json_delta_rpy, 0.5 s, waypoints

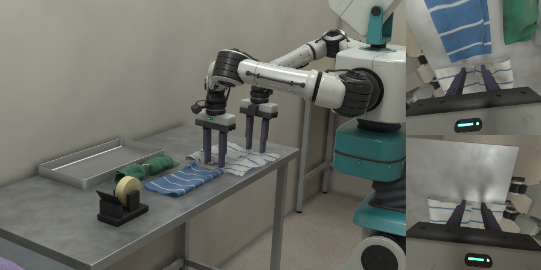R 497 -120 842, 0 3 -100, -100 7 0, 46. L 526 102 841, 0 -4 -100, 100 -8 0, 46. Base. Camera -417 1601 1446, 53 -80 -28, -83 -56 3

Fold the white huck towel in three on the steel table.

{"right": {"position": {"x": -10.3, "y": 1.2, "z": 20.1}, "rotation": {"roll": 0.0, "pitch": 0.0, "yaw": 1.0}}, "left": {"position": {"x": -12.3, "y": 1.4, "z": 19.2}, "rotation": {"roll": 0.0, "pitch": 0.0, "yaw": 1.1}}, "base": {"forward": 0.2, "left": 0.0, "turn_left": 0.0}}
